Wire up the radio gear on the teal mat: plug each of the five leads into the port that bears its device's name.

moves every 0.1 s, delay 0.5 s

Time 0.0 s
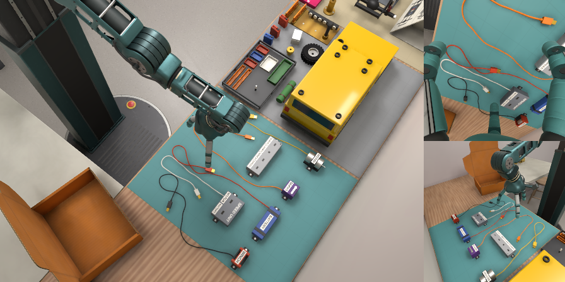C567 R498783374500600500581500441148t500416653i573542653m427542653e460701395

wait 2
R499500499 B501500502
B501500503
R500501500 B501500503
hold
R500500500
R498500499
R498500498500501500500
hold
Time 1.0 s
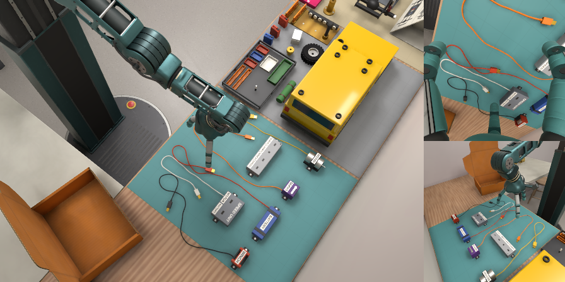C567 R498784375500600500581500441148t500416653i573542653m427542653e460701395

hold
hold
R499501497502508498500t500503500i497498500m503498500
R498501494504516496500t500509500i493496500m507496500
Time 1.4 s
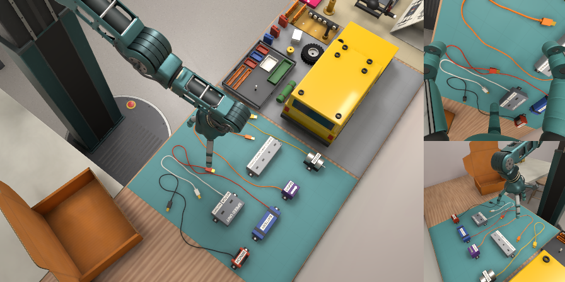C567 R498784374500600500581500441148t500416653i573542653m427542653e460701395

R496503489507526493500t500512500i490494500m510494500
R495504486509532491500t500510500i491495500m509495500
R493505484511537490500t500507500i491495500m509495500
R493505484511538490500t500505500i491495500m509495500
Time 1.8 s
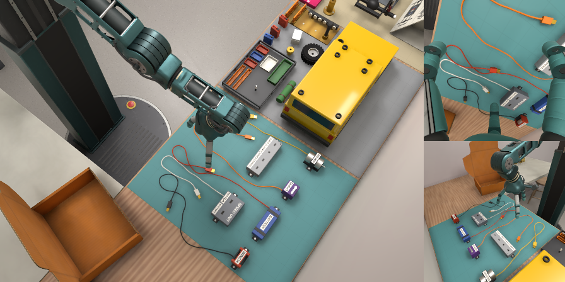C567 R498784374501600501578500438148t500417653i572542653m428542653e459701395

R492506484511538489500t500505500i491495500m509495500
R492506484511537489500t500506500i491495500m509495500
R492505485511537489500t500507500i490495500m509495500
R492504485511537489500t500508500i490494500m510494500
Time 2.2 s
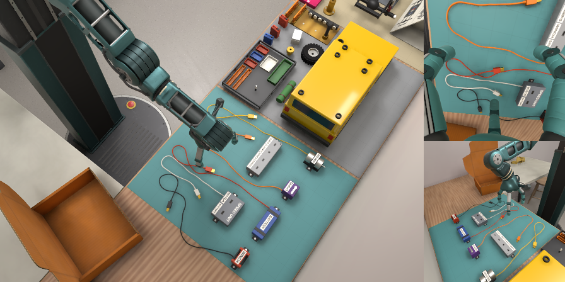C567 R497785369514599509546502411123t500430653i560535653m440535653e449708389

R491503486511538490500t500508500i490494500m510494500
R492502486511538490500t500508500i490494500m510494500
R492501487512538490500t500508500i490494500m510494500
R492500487512537490500t500508500i489494500m511494500
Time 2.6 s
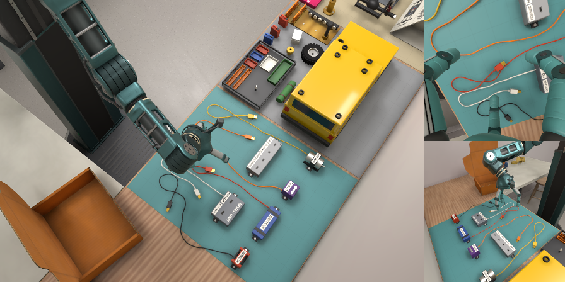C567 R494787363534593511495514401101t500437653i549528653m451528653e434718388

R492499487512537490500t500511500i489494500m511494500
R492498487512537491500t500512500i489493500m511493500
R492498487512538491500t500512500i490494500m510494500
R492498487513538491500t500513499i494497499m506497499
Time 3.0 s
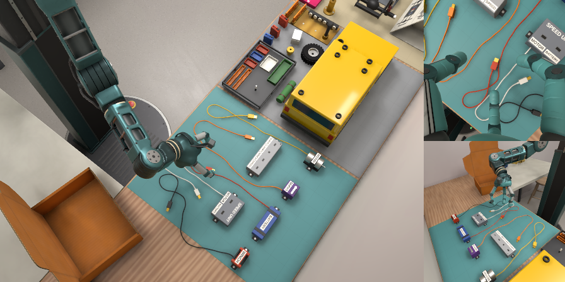C567 R491788357551586503449533420075t500448653i537521653m463521653e420728396

R491498488513537491500t500513499i496498499m504498499
R491498488513537491500t500504499i498499499m503499499
R491499488512537491500t500506497i488493495m512493495
R491499488511535492500t500501500i499500500m501500500
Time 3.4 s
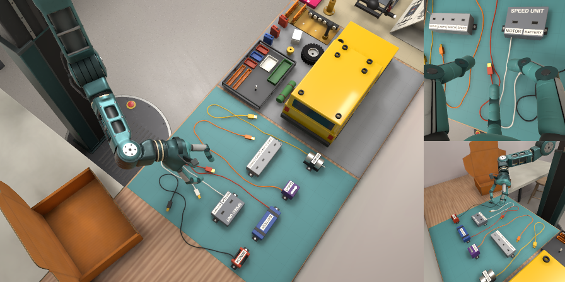C567 R488787351559580489423552463046t500462653i524514653m476514653e411734408

R492498491508529493500t500502501
R493498493505522495500t500501502
R496499496502513497500t500503501
Rt500508497i489494495m511494495
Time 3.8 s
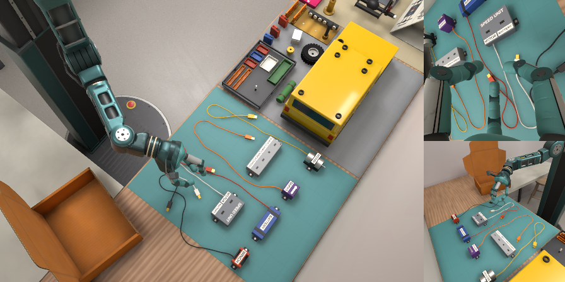C567 R485786346560576475423563509033t500472652i520512652m480512652e407737417

Rt500502500i501500500m499500500
hold
hold
R499500500 B500500501
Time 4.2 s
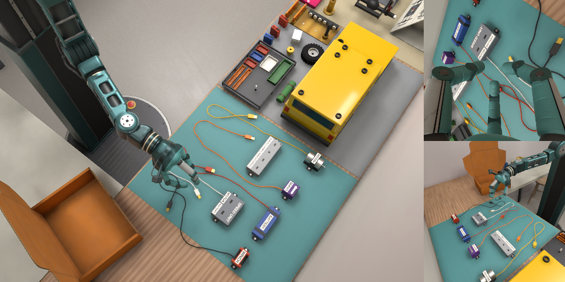C567 R482785342554574461440567544030t500475653i520511652m480511652e404738425

R498500500 B501500502
R497500500500501500500 B502500504
R497500500 B502500506
R497501499 B502500507
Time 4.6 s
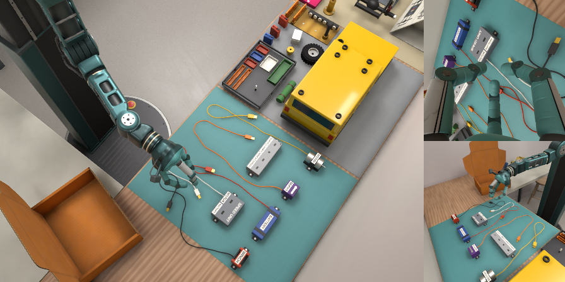C567 R482785342554574460440567544028t500477652i519511652m481511652e404738425

R495500499500501500500 B503500508
R492500498 B504500510
R491500497500502500500 B505500512
R490500496 B505500513
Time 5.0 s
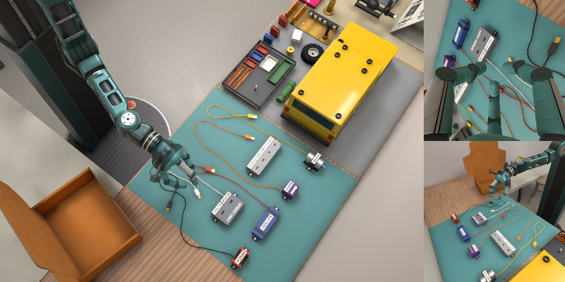C567 R482785342554574461440567544029t500477652i520512652m480512652e404738426

R488500496500502500500 B505500514
R486500495500502500500 B506500515
R485500495500503500500 B507500516
R485500494500503500500 B507500517
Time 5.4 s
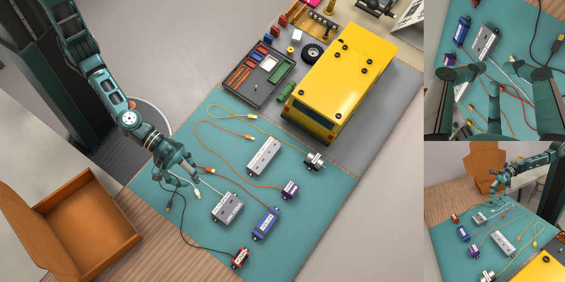C567 R483785343555574461440567543029t500477652i520512652m480512652e405738426

R483500493500504500500 B507500519
R482500493500504500500 B508500520
R481500493500504500500 B508500521
R480500492500503501500 B508500522
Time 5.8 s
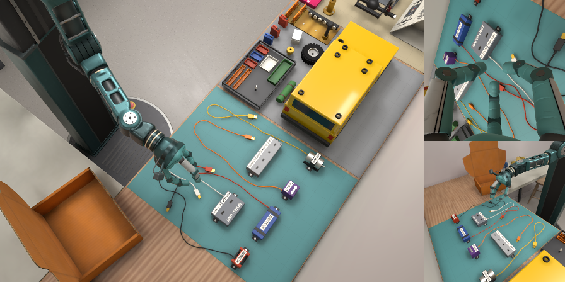C567 R484785344555574462439567542029t500477652i520512652m480512652e406738427

R479500491500504501500 B509500523
R478500491500504500500 B510500524
R477501490500505500500 B510500524
R476501489500505500500 B509500525
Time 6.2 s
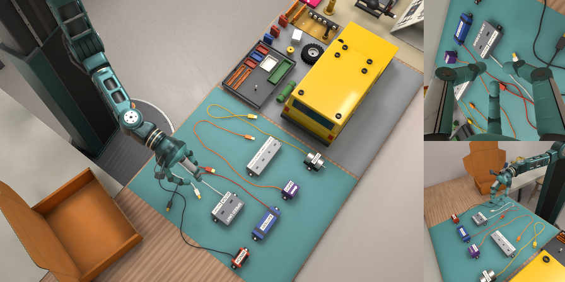C567 R485785345555574462439567542029t500477652i520512652m480512652e408738428

R475500489500505500500 B510500525
R475499490500505500500 B510500526
R475500489500505500500 B510500526
R475501489500505500500 B510500527
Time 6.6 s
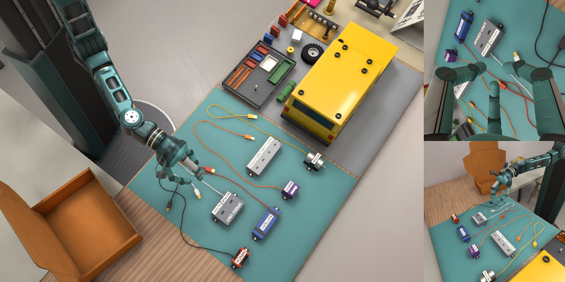C567 R485785345556574463438567542029t500477652i520512652m480512652e411738430

R474500488500505500500 B511500526
R474500488500505501500 B511500526
R474500487499506501500 B510500527
R474500488500506500500 B510500527
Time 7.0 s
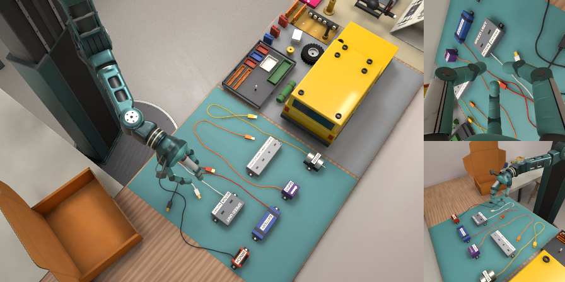C567 R486785346556574463438567541029t500477652i520512652m480512652e414738432

R473500489500505500500 B510500527
R473500488500505500500 B510500526
R474501488500505500500 B510500526
R475500488500506500500 B510500525
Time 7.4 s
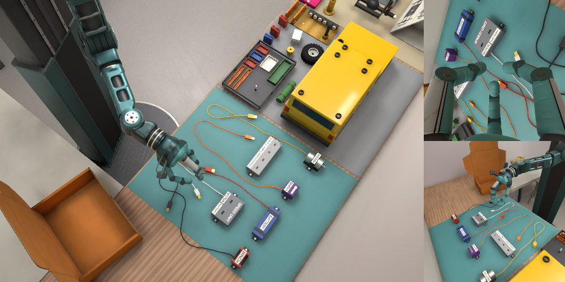C567 R486785345556574463438567541029t500477652i520512652m480512652e418738433

R475500488500505501500 B510500524
R475500488500505501500 B510500524
R476500488500505500500 B509500523
R477500489500505500500 B509500523
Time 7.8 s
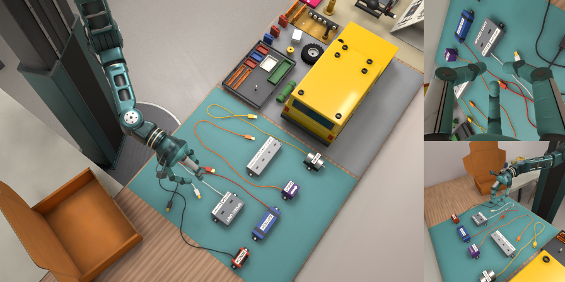C567 R485785346556574463438567541029t500477652i520512652m480512652e422738435

R478500490500505500500 B508500521
R478500490500505500500 B508500520
R479500490500505500500 B508500519
R480500490500504501500 B508500519
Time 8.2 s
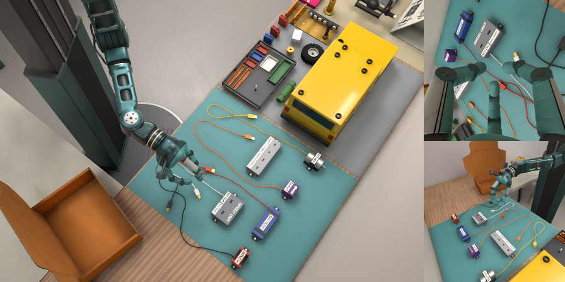C567 R485785345556574463438567541029t500477652i520512652m480512652e427738436

R482500491500504501500 B507500518
R483500492500504500500 B506500516
R483500492500503500500 B505500514
R484500492500503500500 B505500513
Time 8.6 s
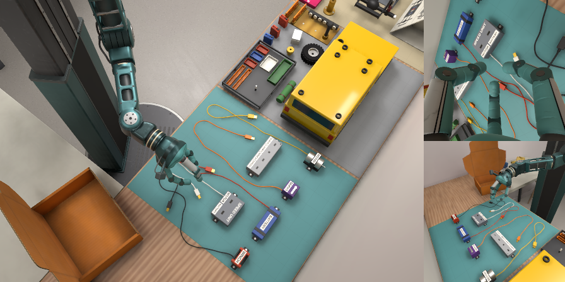C567 R485785345556574463439567542030t500477652i520512652m480512652e430738437

R486500493500503500500 B505500512
R487500494500503500500 B505500510
R489500494500503500500 B504500509
R491500495 B503500508
